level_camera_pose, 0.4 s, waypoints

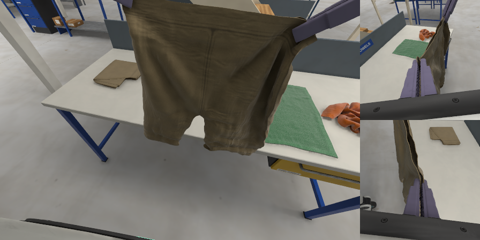R 221 92 295, -64 67 37, 50 0 87, 4. L -101 53 352, 88 43 20, 22 -1 -97, 4. Base. Head 9 49. Camera 1365, 0 75 66, 100 0 0
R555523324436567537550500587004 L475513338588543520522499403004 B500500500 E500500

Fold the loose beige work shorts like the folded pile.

R556512323438570535548500588002 L474511336588543518520500402000
